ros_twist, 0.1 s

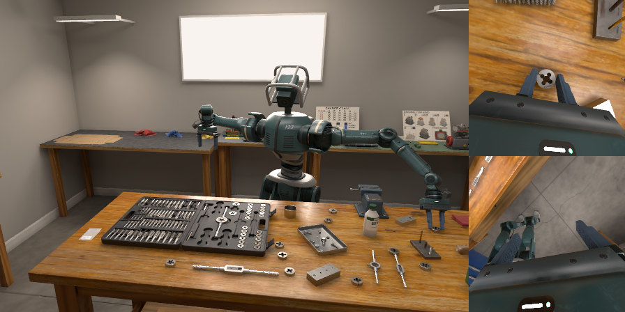R 301 -368 241, 0 1 -100, 0 -100 -1, 110. L 124 803 21, 47 25 -85, 48 -88 0, 37. Base. Camera 1715 897 756, -76 -58 -29, -60 80 -1

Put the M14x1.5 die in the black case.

right_twist: {linear: {x: 0.000, y: 0.000, z: 0.000}, angular: {x: 0.00, y: 0.00, z: 0.00}}
right_gripper: {position: 0.110}
left_twist: {linear: {x: 0.000, y: 0.000, z: 0.024}, angular: {x: 0.00, y: 0.00, z: 0.00}}
left_gripper: {position: 0.029}
cmd_vel: {linear: {x: 0.000, y: 0.000}, angular: {z: 0.00}}
